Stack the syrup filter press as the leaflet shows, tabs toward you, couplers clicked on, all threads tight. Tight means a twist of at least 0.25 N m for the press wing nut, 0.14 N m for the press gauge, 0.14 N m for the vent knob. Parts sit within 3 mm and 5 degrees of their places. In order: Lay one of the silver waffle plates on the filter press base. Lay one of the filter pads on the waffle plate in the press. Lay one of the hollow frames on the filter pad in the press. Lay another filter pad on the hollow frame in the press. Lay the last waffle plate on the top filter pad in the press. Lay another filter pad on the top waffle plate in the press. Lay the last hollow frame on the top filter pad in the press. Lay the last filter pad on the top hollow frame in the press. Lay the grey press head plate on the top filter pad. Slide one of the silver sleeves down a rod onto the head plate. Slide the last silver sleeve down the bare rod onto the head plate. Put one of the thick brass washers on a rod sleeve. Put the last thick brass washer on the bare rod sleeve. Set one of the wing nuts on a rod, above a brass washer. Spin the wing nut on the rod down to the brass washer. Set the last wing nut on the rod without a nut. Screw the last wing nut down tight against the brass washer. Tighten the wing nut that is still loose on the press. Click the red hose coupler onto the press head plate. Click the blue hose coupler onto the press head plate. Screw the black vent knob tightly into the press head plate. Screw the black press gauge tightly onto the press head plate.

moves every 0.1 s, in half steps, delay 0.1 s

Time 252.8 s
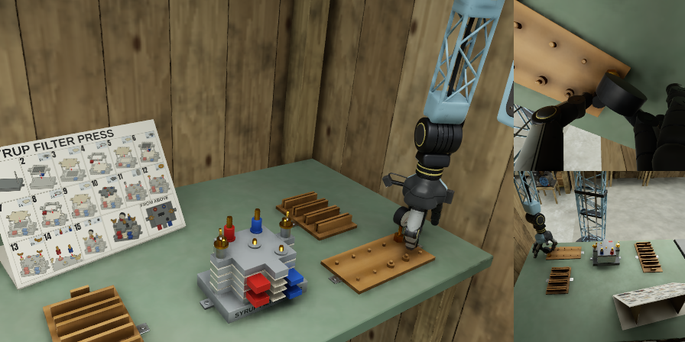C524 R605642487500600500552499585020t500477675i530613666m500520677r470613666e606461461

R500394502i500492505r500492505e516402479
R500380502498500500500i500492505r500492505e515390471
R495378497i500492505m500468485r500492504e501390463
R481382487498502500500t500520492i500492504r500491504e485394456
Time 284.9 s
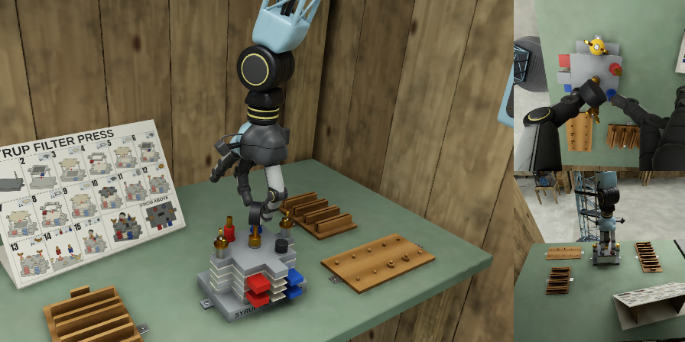C524 R501603446500600500444500583045t500464676i530625657m500532678r470623659e543428421

R500500500t500499500
hold
R500500500500498500500t500501499m500499500r500502498
R502500498500488500500t500504499i500500501m500497500
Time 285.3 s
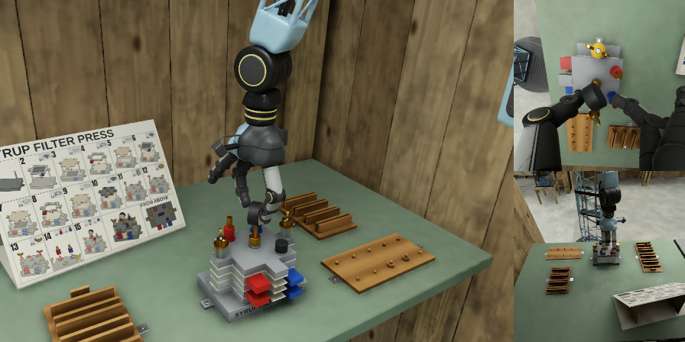C524 R501603446500600500444500583046t500463676i530625657m500532678r470623659e542428420

R503500495500474500500t500509498i500496504m500490498r500499500
R505502495500458500500t500517496i500493506m500478493r500497502
R505502495500446500500t500519495i500491508m500474491r500494505
R503502495500452500500t500520494i500491507m500475490r500495504
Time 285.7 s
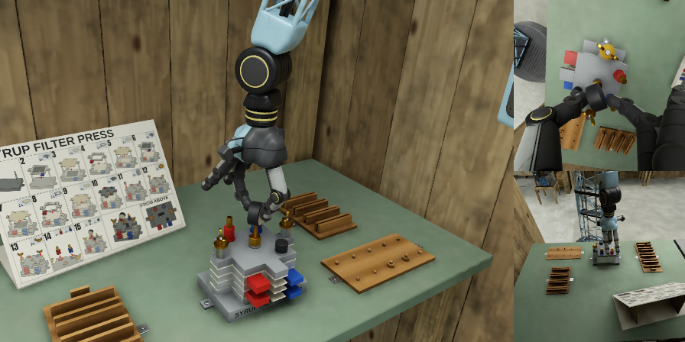C524 R502603445500600500426500567022t500473674i530619662m500518674r470616664e543428421

R501500496500464500500t500514495i500492505m500481492r500495504
R501500496500482500500t500517493i500494504m500476489r500495503
R502500498t500518493i500493504m500474488
R502500498500514500500t500522491i500492505m500469485r500499501
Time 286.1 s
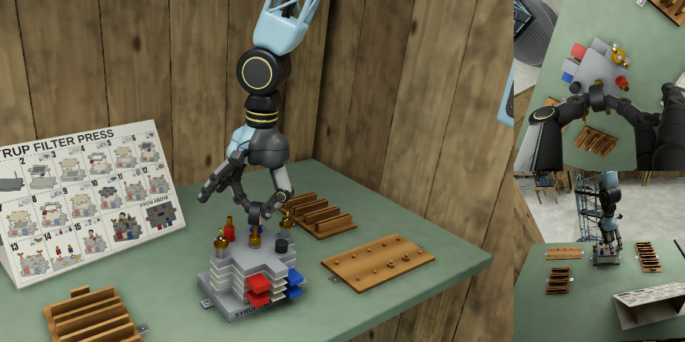C524 R502603444500600500413500549017t500476673i530609669m500517674r470607671e545428423

R502500498500530500500i500493504
R502500498500540500500i500494503m500468485
R502500500500546500500i500496502
R502500500500550500500i500496502
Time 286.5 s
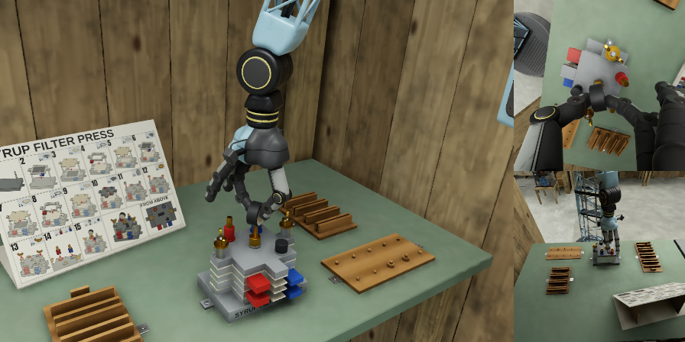C524 R502603444500600500426500567017t500477674i530601674m500517674r470606671e544428422

R502500498500550500500
R502500498500548500500
R502500500500548500500i500498501
R502500500500544500500
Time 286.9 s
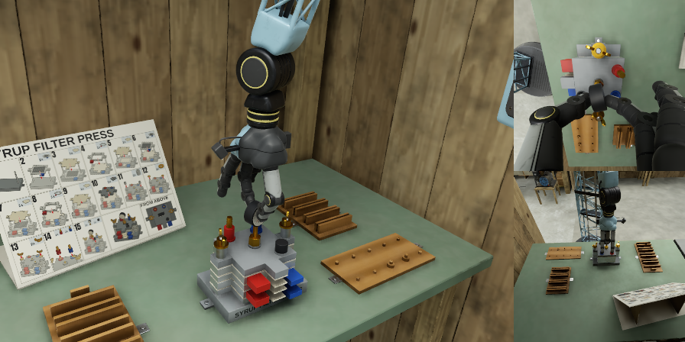C524 R502603444500600500454500589017t500477674i530598675m500517674r470606671e540427418

R500500498500536500500
R500500498500522500500
hold
hold
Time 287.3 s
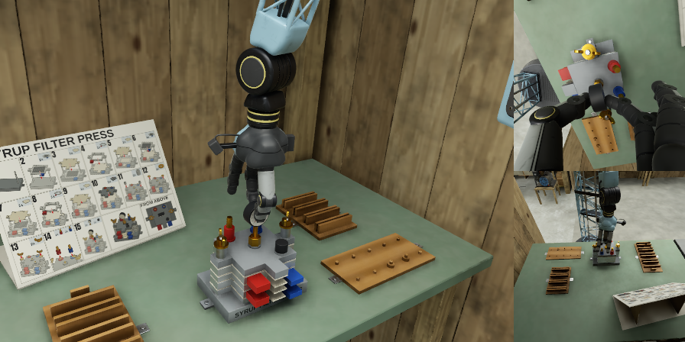C524 R502603444500600501473499596017t500477674i530597676m500517674r470607671e538427416

R500500500498512500500
R500500500498522500500
R500500500500518500500
hold
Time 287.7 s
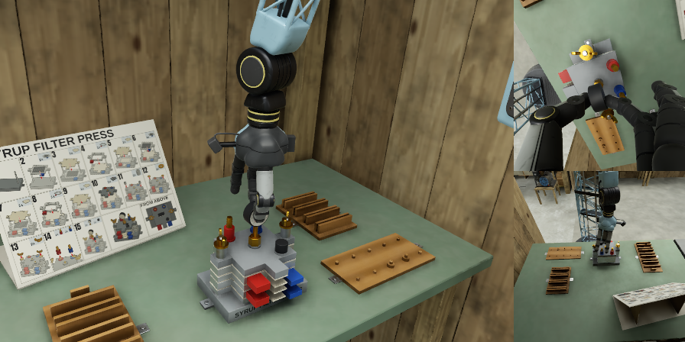C524 R502603444500600500481500598018t500476674i530597676m500518675r470607671e538427415

hold
R500502498498496500500t500517494i500499500m500475489r500501499
R500502498498488500500t500506498m500491497
R500500500500492500500t500499500i500501500m500500501r500501500
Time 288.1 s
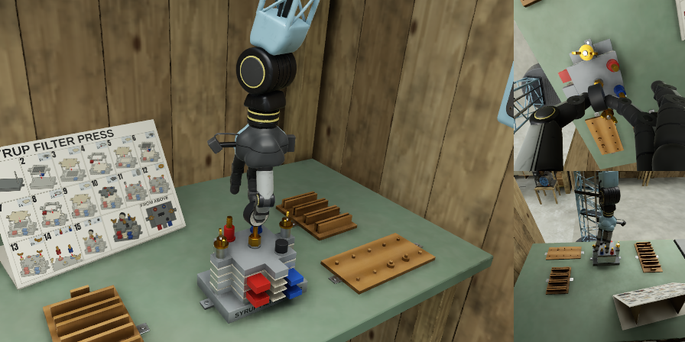C524 R502603444500600500476500597018t500476674i530596676m500518675r470604673e538427416

Ri500501500m500501500
R500502498t500499500
R500498500m500500499
R502482500t500497500m500502500r500499501
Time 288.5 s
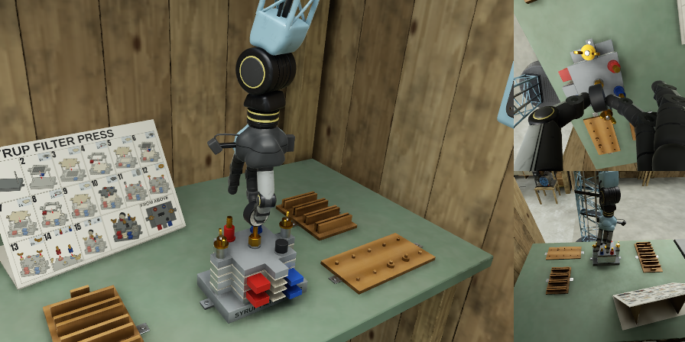C524 R502603444500600500476500597023t500474674i530597676m500520675r470606671e538427415

R502462500t500498500m500501500r500501500
R503430495t500495500i500505497m500506501r500503498
R510408488t500497501i500514492r500509493
R524406465t500494501i500520487m500509502r500511492
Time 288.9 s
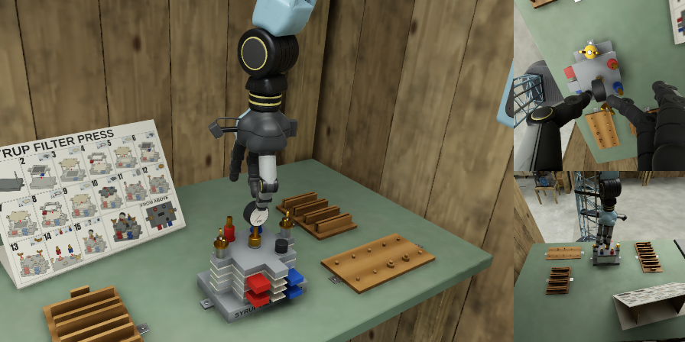C524 R502593444500600501476499597029t500471674i530599674m500524676r470607671e541420413

R543418437t500496501i500516489m500505502r500510493
R550430423t500493501i500513490m500507502r500514489
R548440423t500497501i500509493m500503501r500509492e534430455
R540458441t500494500i500506495m500506500
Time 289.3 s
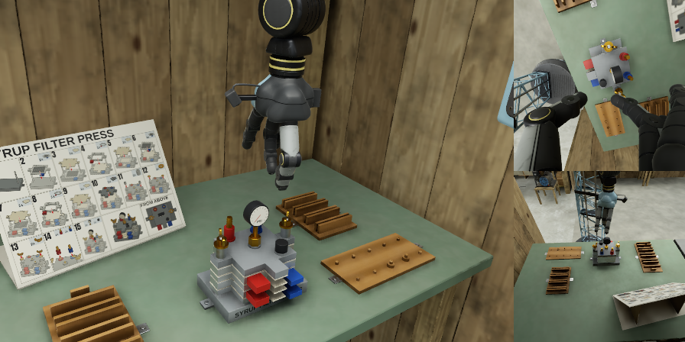C524 R511576431499600501476499597043t500466676i530620661m500532678r470620662e548402403

R527474462t500492500m500508500r500504497
R513488481t500490500m500510500
Rt500489500i500501499m500511500
Rt500488500m500511500
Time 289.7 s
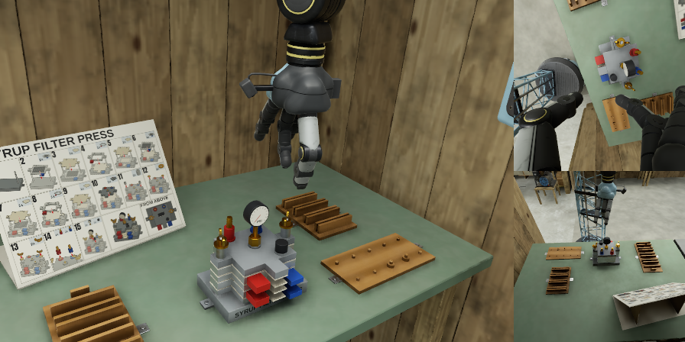C524 R516571423500600501476499597063t500456676i530624657m500542678r470624657e552394397

Rt500488500m500512500
Rt500490500m500510500
hold
hold
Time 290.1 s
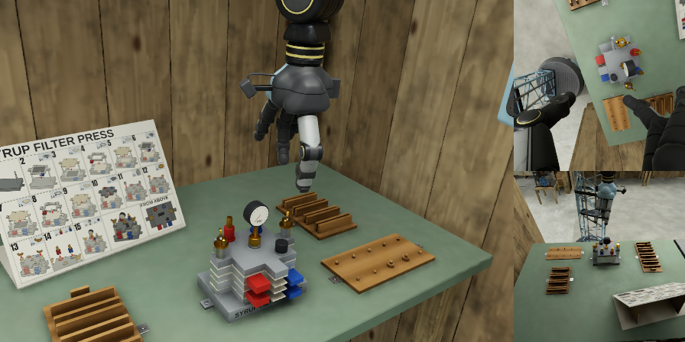C524 R516571423500600500476500597086t500445676i530624657m500554678r470625657e552394398

hold
hold
hold
hold
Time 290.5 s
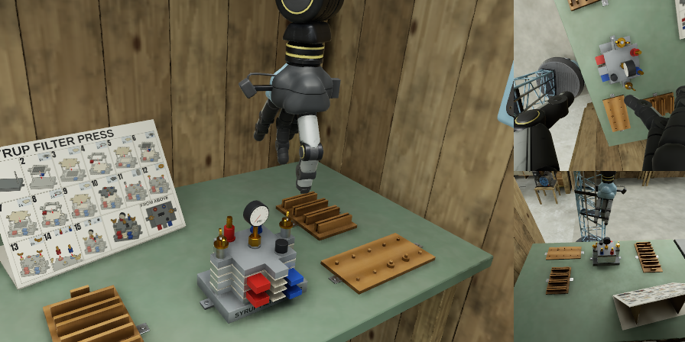C524 R516571423500600500476500597089t500443676i530624657m500555678r470625657e552394398

hold
hold
hold
hold
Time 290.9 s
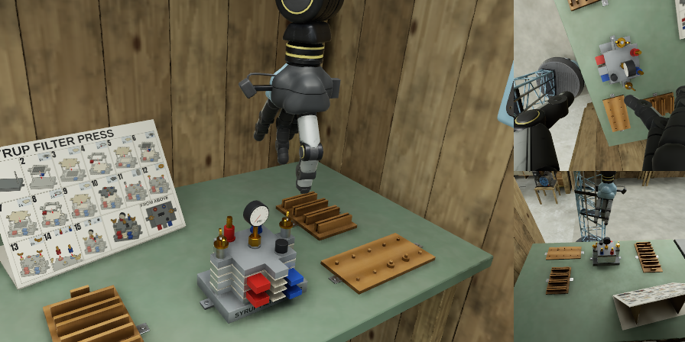C524 R516571423500600500476500597089t500443676i530624657m500555678r470625657e552394398

done
